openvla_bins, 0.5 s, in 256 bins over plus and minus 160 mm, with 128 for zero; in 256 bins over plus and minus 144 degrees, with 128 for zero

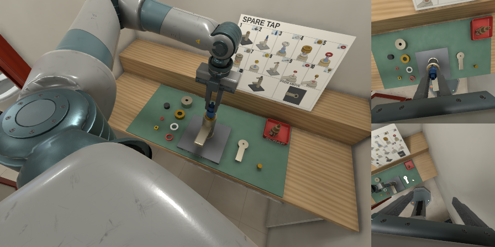R 416 -110 4, 13 61 78, 54 62 -57, 128. L 99 -62 645, 0 56 83, 91 35 -24, 23. Base. Head 44 56. Camera 718, 0 -56 -83

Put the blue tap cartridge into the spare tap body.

128 128 128 128 128 128 255 128 132 133 128 128 128 29 128 128 128 128 128
